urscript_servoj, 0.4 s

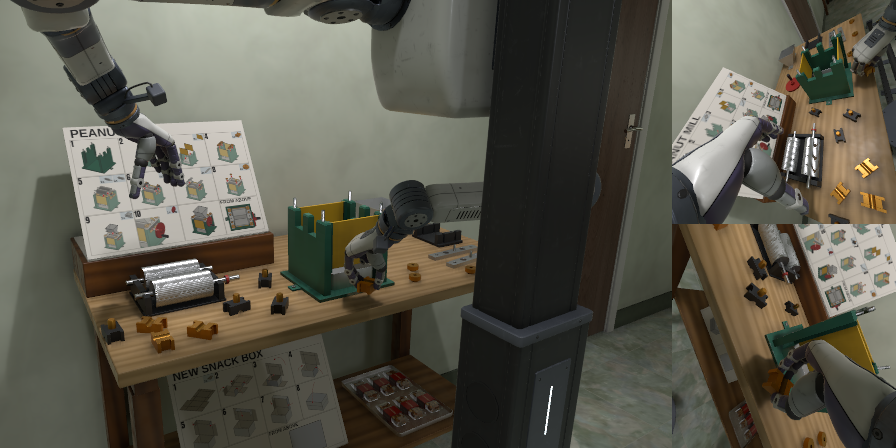R joints -5 16 -69 106 -36 -73 42, 273 9 829, 15 -27 -95, 88 47 0, 24, tips 15 26 124, 24 65 125, 6 65 125, -10 41 57, -22 41 51. L joints 76 92 -100 110 114 -40 -55, 409 390 1048, 0 0 -100, -57 82 0, 96, tips 15 12 123, 21 -106 124, 4 -106 125, -13 -107 122, -28 -104 102. Torso joints 875. Base. Camera -586 644 1261, 81 -52 -28, -54 -84 1
servoj([-0.0793, 0.2817, -1.2120, 1.8453, -0.6361, -1.2683, 0.7400]) # right
rq_move(192) # right
set_thumb([0.015, 0.026, 0.124]) # right
set_index([0.024, 0.065, 0.125]) # right
set_middle([0.006, 0.065, 0.125]) # right
set_ring([-0.010, 0.041, 0.057]) # right
set_little([-0.022, 0.041, 0.051]) # right
servoj([1.3285, 1.6033, -1.7499, 1.9225, 1.9860, -0.7029, -0.9642]) # left
rq_move(0) # left
set_thumb([0.015, 0.012, 0.123]) # left
set_index([0.021, -0.106, 0.124]) # left
set_middle([0.004, -0.106, 0.125]) # left
set_ring([-0.013, -0.107, 0.122]) # left
set_little([-0.028, -0.104, 0.102]) # left
set_torso([0.875])
set_base([0.000, 0.000, 0.0000])

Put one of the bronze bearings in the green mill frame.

servoj([-0.0501, 0.3230, -1.2423, 1.9562, -0.5659, -1.2754, 0.6068]) # right
rq_move(231) # right
set_thumb([0.017, 0.051, 0.116]) # right
set_index([0.022, 0.052, 0.121]) # right
set_middle([0.005, 0.053, 0.120]) # right
set_ring([-0.011, 0.043, 0.055]) # right
set_little([-0.021, 0.042, 0.051]) # right
servoj([1.3282, 1.6027, -1.7500, 1.9229, 1.9849, -0.7025, -0.9630]) # left
